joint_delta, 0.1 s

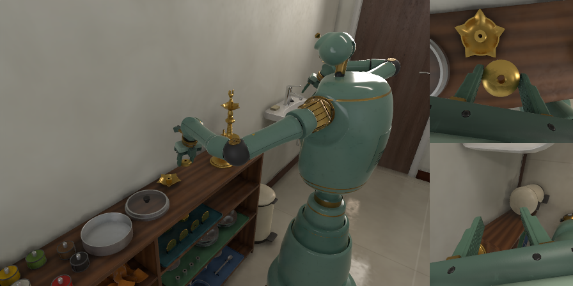R joints 71 115 -66 130 -111 65 73, 358 -483 1075, 50 -2 -86, -81 -37 -46, 56. L joints 60 65 -58 92 -130 82 -19, 535 409 934, 31 -10 -94, -31 -95 0, 53. Torso joints 347. Base. Camera -282 1242 1621, 55 -70 -45, -78 -62 2

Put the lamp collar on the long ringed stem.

R499499501500498501501500 L500500500498501500498490 B500464499
